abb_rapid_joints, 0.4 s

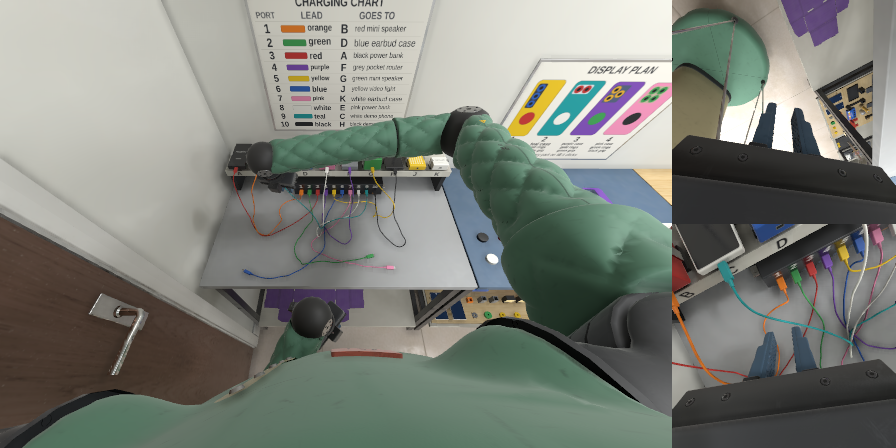R joints 76 21 -96 105 52 -91 109, 724 64 956, 37 -14 -92, -37 -93 0, 22. L joints -22 10 -41 138 1 -104 80, 277 -29 812, 4 -23 -97, 63 -75 21, 21. Torso joints 802. Base. Head -9 54. Camera 131 -11 1550, 57 -10 -82, -16 -99 0
T_ROB_R: MoveAbsJ [75.7,20.6,-95.7,105.2,51.6,-90.5,109.0], vmax, fine, tool0;
T_ROB_R: g_MoveTo 21.5;
T_ROB_L: MoveAbsJ [-21.9,9.9,-40.9,137.6,1.2,-103.8,80.5], vmax, fine, tool0;
T_ROB_L: g_MoveTo 21.0;
Set_torso [801.5];
Set_base [0.0,0.0,0.0];
Set_head [-9.4,54.3];

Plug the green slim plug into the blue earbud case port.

T_ROB_R: MoveAbsJ [70.7,27.0,-95.5,114.8,50.6,-100.6,131.9], vmax, fine, tool0;
T_ROB_L: MoveAbsJ [-21.9,10.0,-40.8,137.5,1.2,-103.7,80.5], vmax, fine, tool0;
Set_base [0.1,0.0,0.0];
